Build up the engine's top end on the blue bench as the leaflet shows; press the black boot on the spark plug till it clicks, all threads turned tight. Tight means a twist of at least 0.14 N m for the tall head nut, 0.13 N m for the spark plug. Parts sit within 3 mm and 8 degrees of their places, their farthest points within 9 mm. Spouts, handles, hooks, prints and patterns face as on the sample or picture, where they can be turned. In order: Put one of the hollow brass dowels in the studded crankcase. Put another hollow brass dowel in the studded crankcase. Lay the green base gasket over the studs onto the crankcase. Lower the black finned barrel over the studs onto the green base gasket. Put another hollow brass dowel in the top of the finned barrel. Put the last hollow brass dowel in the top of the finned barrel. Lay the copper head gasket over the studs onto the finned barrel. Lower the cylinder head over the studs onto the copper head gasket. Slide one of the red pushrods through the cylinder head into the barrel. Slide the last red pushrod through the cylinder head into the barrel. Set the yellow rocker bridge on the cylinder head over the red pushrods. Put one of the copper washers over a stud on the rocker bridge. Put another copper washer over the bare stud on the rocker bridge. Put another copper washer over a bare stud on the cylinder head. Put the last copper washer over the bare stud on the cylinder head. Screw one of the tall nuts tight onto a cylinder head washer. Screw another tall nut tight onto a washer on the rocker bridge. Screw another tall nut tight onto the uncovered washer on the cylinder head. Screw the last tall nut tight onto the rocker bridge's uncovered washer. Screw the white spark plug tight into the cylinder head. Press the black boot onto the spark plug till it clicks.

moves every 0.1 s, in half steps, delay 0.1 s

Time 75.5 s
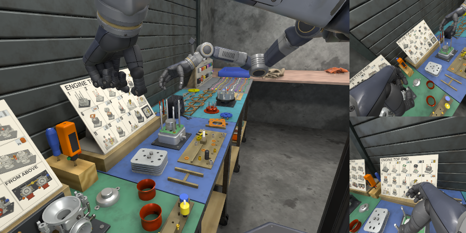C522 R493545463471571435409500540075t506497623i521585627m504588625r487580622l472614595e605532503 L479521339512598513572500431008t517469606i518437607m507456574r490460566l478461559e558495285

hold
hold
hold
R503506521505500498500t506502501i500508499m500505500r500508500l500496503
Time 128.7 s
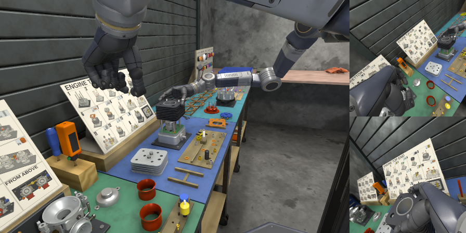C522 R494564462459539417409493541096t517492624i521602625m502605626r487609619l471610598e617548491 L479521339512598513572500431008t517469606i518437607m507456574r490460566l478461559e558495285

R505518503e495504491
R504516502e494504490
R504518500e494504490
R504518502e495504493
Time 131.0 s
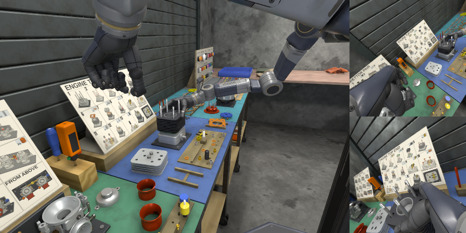C522 R494578462459539417409493541096t517492624i521602625m502605626r487609619l471610598e616552485 L479521339512598513572500431008t517469606i518437607m507456574r490460566l478461559e558495285

R505502503
R504504502
R504504502
R504504502
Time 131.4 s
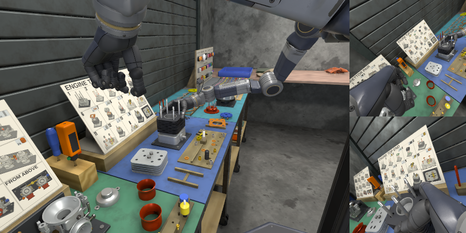C522 R494580462459539417409493541096t517492624i521602625m503605626r487609619l471610598e616552484 L479521339512598513572500431008t517469606i518437607m507456574r490460566l478461559e558495285

R504506502
R503510504
R503510504
R504510502
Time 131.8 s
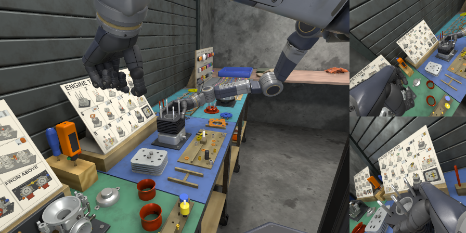C522 R494580462459539417409492541096t520492624i521602625m504605626r488609619l473610598e615552484 L479521339512598513572500431008t517469606i518437607m507456574r490460566l478461559e558495285

hold
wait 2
R502504501t495517502i500497501m501490501r500498501l501496503
R502498501t499500500i499500500m500499500r501500500l500500501
R502496501t500499500i500502500m500502499r500502499l500501499
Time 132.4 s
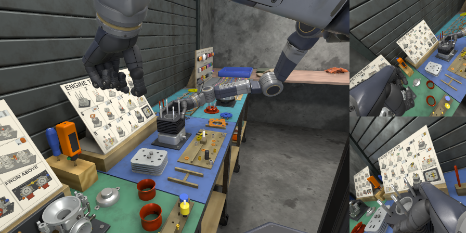C522 R494580462459540418409492541096t520492624i521602625m504605626r488609619l473610598e615552484 L479521339512598513572500431008t517469606i518437607m507456574r490460566l478461559e558495285

Rt500498500i500504499m500503498r500503498l501502498
R505498498498500499500t499498500i500505499m500505498r500505497l501502498
R506498496t498495498i500508496m500508495r500509494l500508493
Rt495487493i500513493m500511493r500510494l498513487
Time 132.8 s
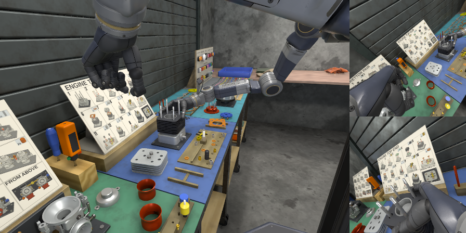C522 R494580463459539418409493542096t521487623i521606624m504608624r488612617l473612597e615552484 L479521339512598513572500431008t517469606i518437607m507456574r490460566l478461559e558495285

Rt495489494i501512494m500507496r499509495l498510489
Rt497494496i501509495m500502499r499504499l499503496
Ri501505496r499499502l501497504
Rt499502500i500504497r500495504l501497504
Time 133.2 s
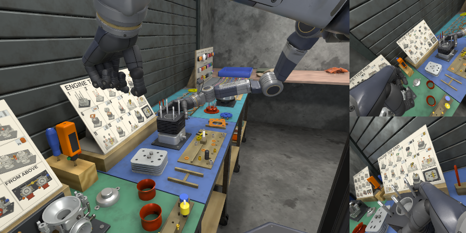C522 R494580462459539417409493542096t516477617i521614621m504617619r488623611l470623586e615552484 L479521339512598513572500431008t517469606i518437607m507456574r490460566l478461559e558495285

Ri500504497r500494504l501494507
Rt501501500i500504497l501494506
Rl501494505
R502500501
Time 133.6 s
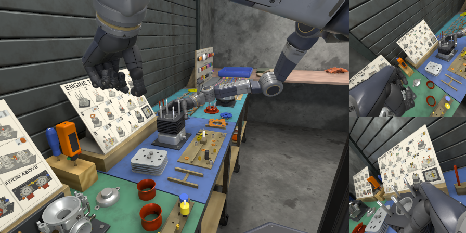C522 R494580462459539417409494542096t515478617i521614621m504616620r488617615l471616593e615552484 L479521339512598513572500431008t517469606i518437607m507456574r490460566l478461559e558495285

hold
hold
hold
R504480500l500500501
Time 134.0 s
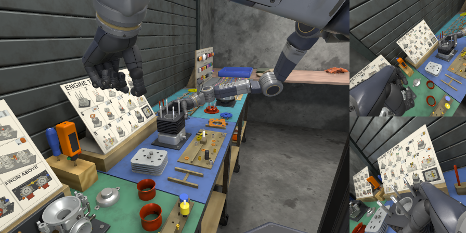C522 R494580462459539417409494542096t517478617i521614621m504616620r488617616l472613595e615552484 L479521339512598513572500431008t517469606i518437607m507456574r490460566l478461559e558495285

R504460500
R504444502e505482531
R502434501
R502424501t499500500
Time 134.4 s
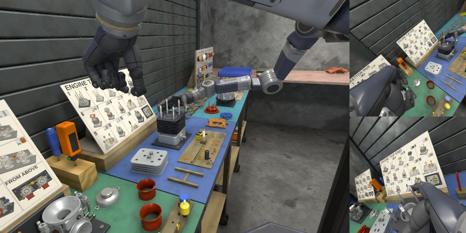C522 R494571462459539417409493542096t517478617i521614621m504616620r488617616l472613596e617551488 L479521339512598513572500431008t517469606i518437607m507456574r490460566l478461559e558495285

R503420499
R504434502
R504456502t499500500
R502478501
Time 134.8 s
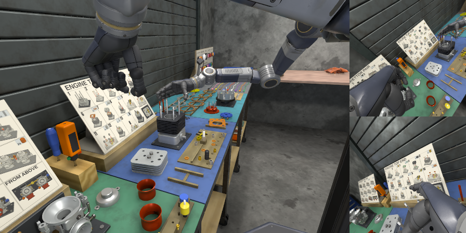C522 R494556462459539418409493542096t516479617i521614621m504616620r488617616l472613596e617545495 L479521339512598513572500431008t517469606i518437607m507456574r490460566l478461559e558495285

R503492499
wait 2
Ri500501498
Rt500500501i499500499m500493501r500498501
Rt500503503i497497501m500466499r499481503l500492505
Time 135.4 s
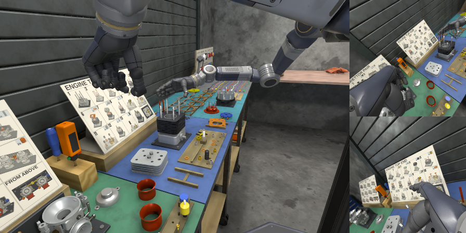C522 R494554462459539417409493542096t515479617i521613621m504616620r488617616l472613596e617544496 L479521339512598513572500431008t517469606i518437607m507456574r490460566l478461559e558495285

Rt501507505i496496502m501442482r500442492l502464511
Rt501509504i496495501m502439463r502428462l506433493
Rt500507503i497497501m502461456r503447451l507436462
Rr502479458l505462455
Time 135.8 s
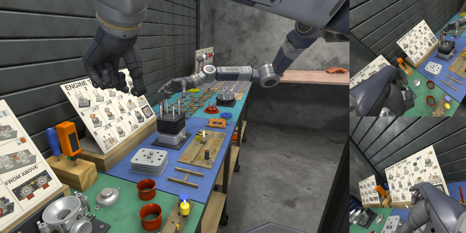C522 R494554463459539418410493542079t516486622i516606623m505552595r488549597l474563603e617544496 L479521339512598513572500431008t517469606i518437607m507456574r490460566l478461559e558495285

Rm501496487l502490470
hold
R503498504t500509501i500496501l501500496
R505504513507496499500t500512502i500489502e497490512
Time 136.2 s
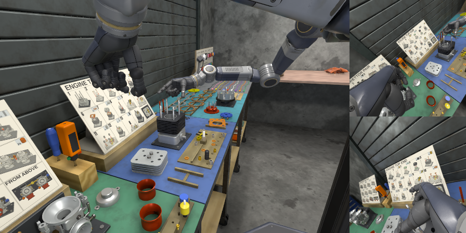C522 R494554462459539417409493542072t515488623i515605624m506544574r490540567l479539563e617544496 L479521339512598513572500431008t517469606i518437607m507456574r490460566l478461559e558495285

R508510526515492501500t500513501i500489501e495486515
R511518541523490502500t500512500i500486500l500500499
R514522549529486500500t500510500i500489500
R515524552531484499500t500512500i500488500
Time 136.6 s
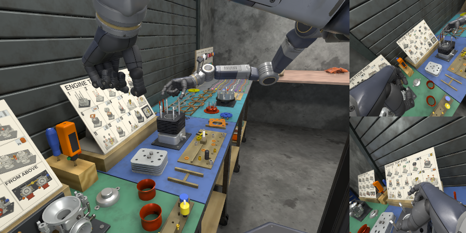C522 R496558469464550421407488534048t515504625i515590625m506544574r490540567l479539560e617542498 L479521339512598513572500431008t517469606i518437607m507456574r490460566l478461559e558495285

R513526551533484500500t500513500i500487500
R513528553532486502500t500511500i500488500
R514528553532486502500t500509500i500488500
R515526552533484500500t500508500i500495500e491476520
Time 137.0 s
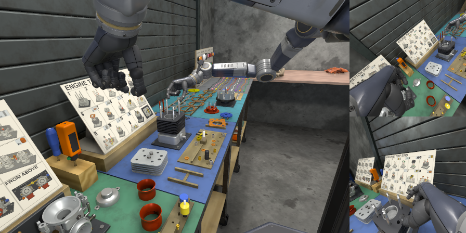C522 R499565481472568432404480519027t515517625i515575625m506544574r490540567l478539560e615539501 L479521339512598513572500431008t517469606i518437607m507456574r490460566l478461559e558495285

R515526552533484500500t500507500i500495500
R515528552533486500500t500503500
R514528549533486500500t500503499i500495499r500500499
R513528551531484499500t501515496i502483496m500500498r500500497l500500498
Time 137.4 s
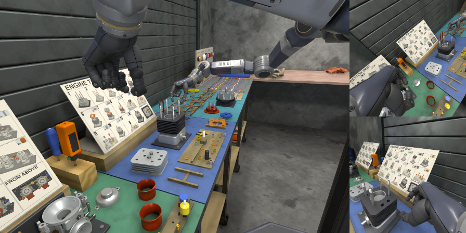C522 R502572493479583449403477502017t515524625i515569625m506544574r490540567l478539560e613535505 L479521339512598513572500431008t517469606i518437607m507456574r490460566l478461559e558495285

R515528552531484499500t500507499i500494499m500500499r500500499l500500499
R516528550532486502500t501514497i501488497m500500497r500500498l501500498
R516528550532486502500t499492502i498510502m500500501r500500501l501500501e493484510
R516528550533484500500i499509502
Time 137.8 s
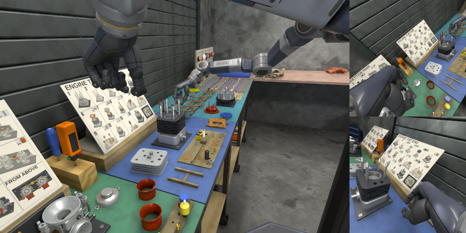C522 R504579505484593468404478485000t516536622i516558623m507544572r490540565l479539558e612532506 L479521339512598513572500431008t517469606i518437607m507456574r490460566l478461559e558495285

R514530549533484500500
R514530549533486500500r500500501
R516530550533486500500
R516530550532484502500
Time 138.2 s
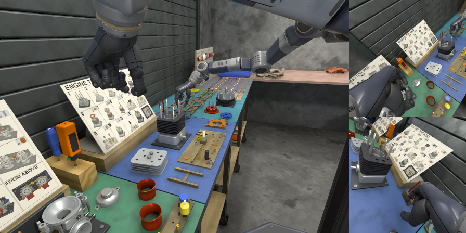C522 R507586517486599491406484469015t515526624i515568625m507544574r490540566l479539559e610530508 L479521339512598513572500431008t517469606i518437607m507456574r490460566l478461559e558495285

R514530549532484502500
R515530547533486500500
R515530547533486500500
R515530543529486500500
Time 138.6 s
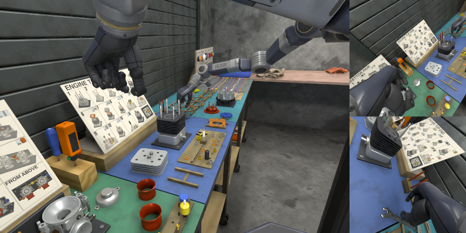C522 R510593529484598514411493455015t515525624i515568625m507544574r490540566l479539559e610530507 L479521339512598513572500431008t517469606i518437607m507456574r490460566l478461559e558495285

R514528536524488500500e494498499
R510528525517492501500
R507524514509496500500
R505514504
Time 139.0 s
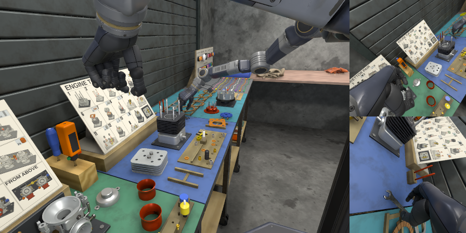C522 R512600537482594528415500447015t515525624i515568625m507544574r490540566l479539559e609530507 L479521339512598513572500431008t517469606i518437607m507456574r490460566l478461559e558495285

R502502501
hold
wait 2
R503498499
R501504494
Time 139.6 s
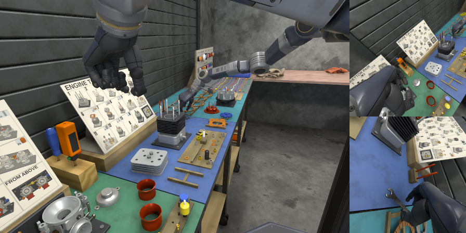C522 R512601537483594529415501447015t515525624i515568625m507544574r490540566l479539559e608530506 L479521339512598513572500431008t517469606i518437607m507456574r490460566l478461559e558495285

R496514485501500503500
R494520484
R498522490
R500522496
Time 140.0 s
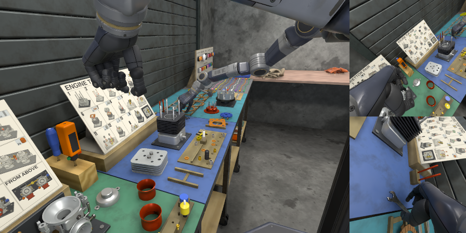C522 R511604535482594529415500447015t515525624i515568625m507544574r490540566l479539559e607532505 L479521339512598513572500431008t517469606i518437607m507456574r490460566l478461559e558495285

R501520498
R503514499
hold
R504502500
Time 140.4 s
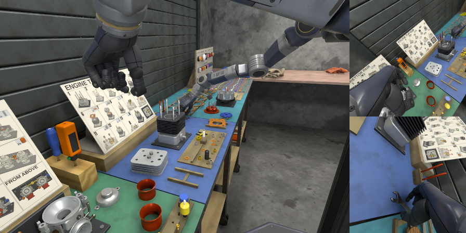C522 R511608534482594529415500447015t515525624i515568625m507544574r490540566l479539559e605533503 L479521339512598513572500431008t517469606i518437607m507456574r490460566l478461559e558495285

hold
Rt501500500
Rt501506500i500495500
hold
Ri500495500
Rt501506500i501493500
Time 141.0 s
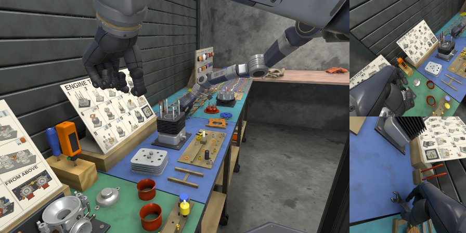C522 R511608534481594529415500447012t515528625i515566626m507544574r490540566l479539559e605533503 L479521339512598513572500431008t517469606i518437607m507456574r490460566l478461559e558495285

Ri501494500
Rt500506500i501493500
Rt500505499i501492499
Rt500505500i501491499
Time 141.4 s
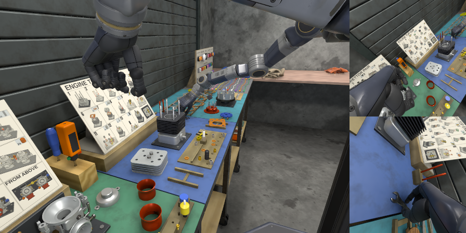C522 R510608534481594529415500447005t515533625i515562626m507544574r490540566l479539559e605533503 L479521339512598513572500431008t517469606i518437607m507456574r490460566l478461559e558495285

Rt500505500i501490499
Rt500502500i501492499
Rt501506497i502489496m500500499r500500499
Rt501506497m500500498r500500498l500500498
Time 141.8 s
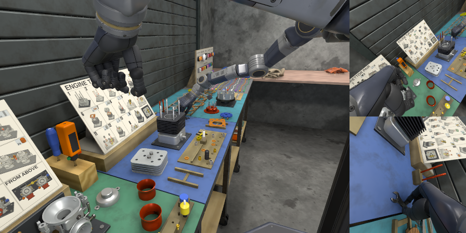C522 R510608534481594529415500447000t515537625i516558627m507544574r490540566l479539559e605533503 L479521339512598513572500431008t517469606i518437607m507456574r490460566l478461559e558495285

Rm500500497r500500497
Rm500500497l500500497
Rt501505499i501493498m500500497r500501498
Rt501506498i501492497r500501498l500501498
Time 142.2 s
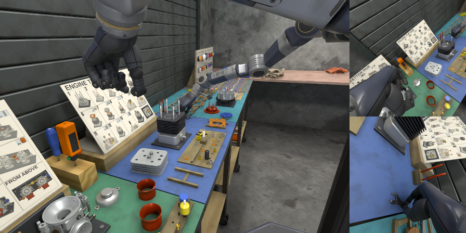C522 R510608534481594529415500447000t515540623i516554625m507544570r490540563l479539557e605533503 L479521339512598513572500431008t517469606i518437607m507456574r490460566l478461559e558495285

Rt501507498i501491497m500500498r500501498
Rt502508497i502490496m500500498r500501498l500501498
Rt502509497i502489496m500500498r500501498
Rt502510496i502488495m500500498r500501498l501500498
hold
Rt502512496i503487495m500501498r500500498
Rt502513495i503486494m500501498l500501499
Rt502514495i503485493m500501498r500501498l500501499
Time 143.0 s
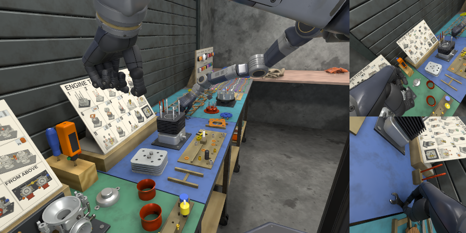C522 R510607534481594529415500447000t515540623i517552625m507544567r490542559l479540553e605533503 L479521339512598513572500431008t517469606i518437607m507456574r490460566l478461559e558495285

R506504501t501512495i500487494m500500499
R506504501t499504498i496496497m500499503r500500502l501499502
R504502500t500496500i493509501m500498508r500499503l500499503
Rt502492501i497512501r500498507l501498506
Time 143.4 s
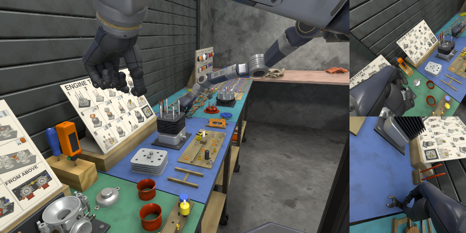C522 R511607534481594529415500447000t513539623i519550624m507545565r490543558l479541553e605533503 L479521339512598513572500431008t517469606i518437607m507456574r490460566l478461559e558495285

Ri498512502m500498504
Rt501493501m500500502r500499504l500499504
R507500495500498500500t500495501m500501502r500500502
R511498485500496500500t500498500l500500501
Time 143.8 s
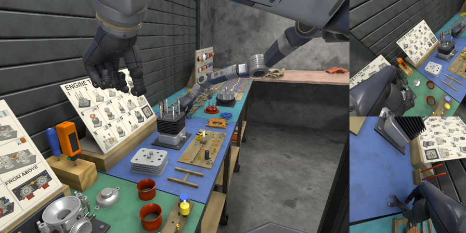C522 R511608534482594529415500447005t515532624i515562625m507542573r490540565l479539559e605533503 L479521339512598513572500431008t517469606i518437607m507456574r490460566l478461559e558495285

R517498479499494502500t500500501r500500501
R518498476499492502500t500501500
R518498476500492500500
R520500476500490500500e522504506
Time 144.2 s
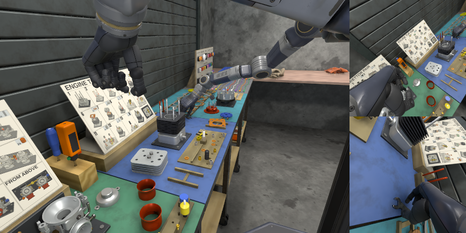C522 R514608530480594528418499443008t515530625i515563625m507544574r490540566l479539560e610535503 L479521339512598513572500431008t517469606i518437607m507456574r490460566l478461559e558495285

R525500481500490500500e522502506
R526498483500490500500e521504501
R526498483500488500500e519508498
R526500483498488499500e519508498
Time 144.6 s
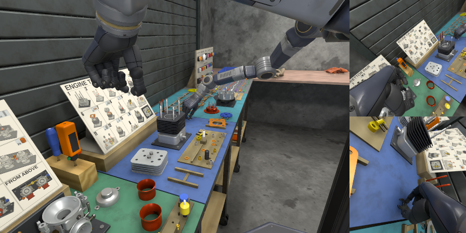C522 R518607526478594527422500437007t515531624i515563626m507544574r490540566l479539560e616536504 L479521339512598513572500431008t517469606i518437607m507456574r490460566l478461559e558495285

R526500483498488499500
R526498483500488500500
R527498484500488500500
R527500484500488500500
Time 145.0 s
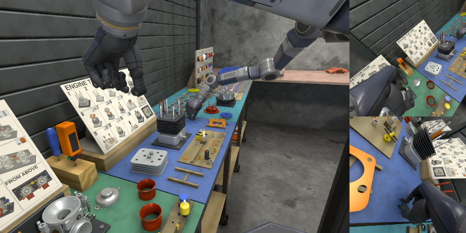C522 R523607522476594525428500430007t515531624i515563626m507544574r490540566l479539560e621538504 L479521339512598513572500431008t517469606i518437607m507456574r490460566l478461559e558495285

R525500485500490500500
R522500486500490500500
R516500490500492500500
hold
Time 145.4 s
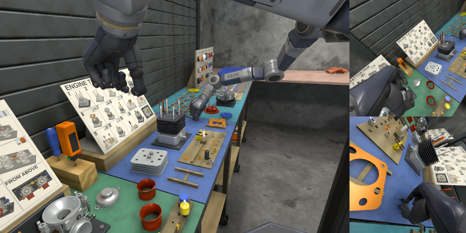C522 R528608519473594523435500424007t515531624i515563626m507544574r490540566l479539560e626540503 L479521339512598513572500431008t517469606i518437607m507456574r490460566l478461559e558495285

hold
hold
R502498501
R501498503
R489498515
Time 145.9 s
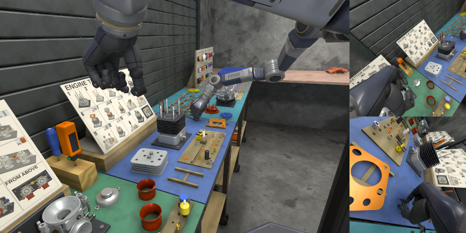C522 R529608518473594522436500423007t515531624i515563626m507544574r490540566l479539560e626540503 L479521339512598513572500431008t517469606i518437607m507456574r490460566l478461559e558495285

R474500527500502500500
R464498534
R462498537500502500500
R461498539500504500500
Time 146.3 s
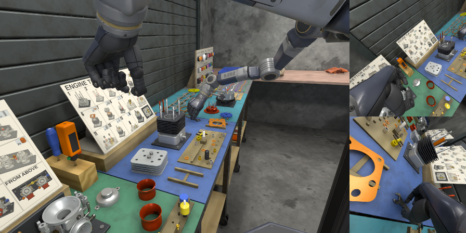C522 R524608523474594522435500424007t515531624i515563626m507544574r490540566l479539560e619538504 L479521339512598513572500431008t517469606i518437607m507456574r490460566l478461559e558495285

R462498537
R466498524499498502500
R471498510501492503500
R478498494502486501500
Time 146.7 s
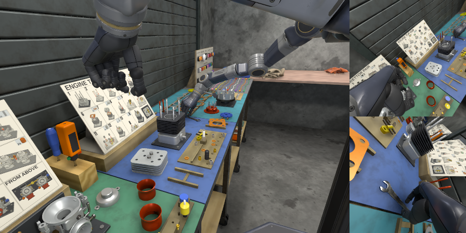C522 R515608531474594522435499424007t515531624i515563626m507544574r490540566l479539560e603532503 L479521339512598513572500431008t517469606i518437607m507456574r490460566l478461559e558495285

R484498481500482500500
R491498478500482500500
R497496483
hold
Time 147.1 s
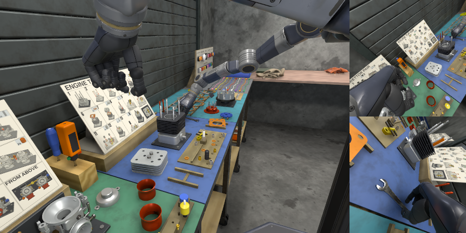C522 R510608528471594519444499417007t515531624i515563626m507544574r490540566l479539560e590526499 L479521339512598513572500431008t517469606i518437607m507456574r490460566l478461559e558495285

hold
hold
R504500500500498500500
hold
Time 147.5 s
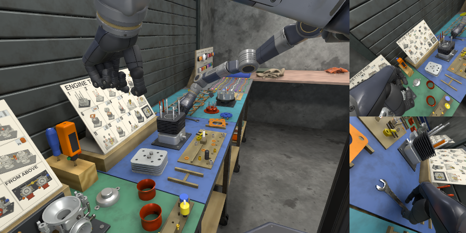C522 R510607527471594518445499416007t515531624i515563626m507544574r490540566l479539560e591526499 L479521339512598513572500431008t517469606i518437607m507456574r490460566l478461559e558495285

hold
R503472499498504499500 L512516517500506500500t500501500i500499500
R503446499496508498500e560508537 L523534535500514500500
R504424500495514497500e562496541 L532550553500522500500
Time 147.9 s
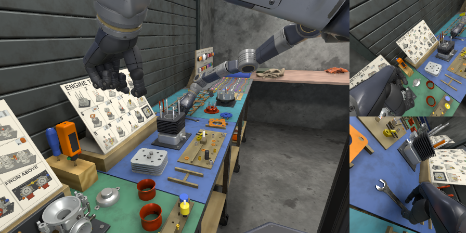C522 R510605527471594518445499417007t515531624i515563626m507544574r490540566l479539560e593527500 L480523340513598513571500429008t517469606i518437607m507456574r490460566l478461559e558496285

R504404500491520496500e553484538 L536562564499526502500
R506394501489522495500e545476535 L538572569499528502500
R511396501487522494500e538472532 L540574570500528500500
R521398503487524494500e541472531 L540572570500528500500
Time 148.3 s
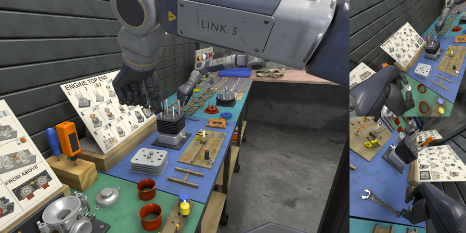C522 R511586527477596517434497425007t515531624i515563626m507544574r490540566l479539560e606524509 L487536354514598510556500417009t517470606i518436607m507456574r490460566l478461559e557504287

R531400506487526494500e546470529 L542572571500528500500
R545406508487524494500e550470526 L542572569502528501500
R552410512487524494500e551470522 L541572568502528501500
R558412512487524494500e552470521 L540572570500528500500
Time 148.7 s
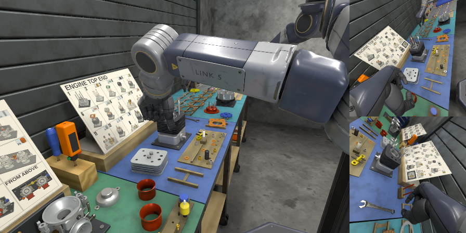C522 R517564529484598512421494439007t515531624i515563626m507544574r490540566l479539560e617518516 L495553369516598507537500407009t517470606i518436607m507456574r490460566l478461559e553514292

R560414513487524494500e550470517 L540572570500528500500
R560414513487524494500e549466514 L541572568500528500500
R558414512489522495500e545462513 L541572568500528500500
R558416512489522495500e542464509 L541572568502528501500
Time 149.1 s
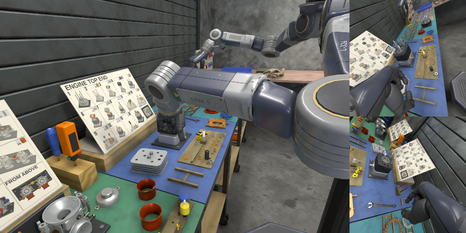C522 R531545532490599505411493456007t515531624i515563626m507544574r490540566l479539560e629511520 L504570385518598503515500401009t517470606i518436607m507456574r490460566l478461559e548522300

R560416513487524494500e541464506 L538572569501528503500
R561416511487524494500e539460506 L538572569499528502500
R561414511489522495500e536458504 L539572567500528500500
R560414513489522495500e532456502 L537568562502526501500
